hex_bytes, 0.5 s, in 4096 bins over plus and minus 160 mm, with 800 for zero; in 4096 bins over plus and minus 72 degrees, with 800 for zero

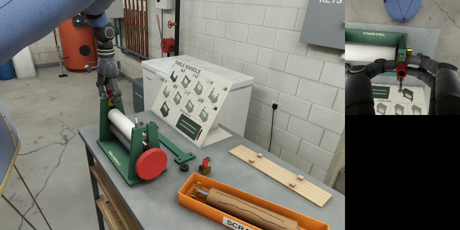R -239 395 901, 0 100 0, -57 0 82, 21, tips 0 -24 158, 15 20 160, -15 20 160. Camera 581, 1 45 89, 100 -2 0

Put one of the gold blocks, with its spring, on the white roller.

80C8088FC800800800E178007AE81880083D81680083E815
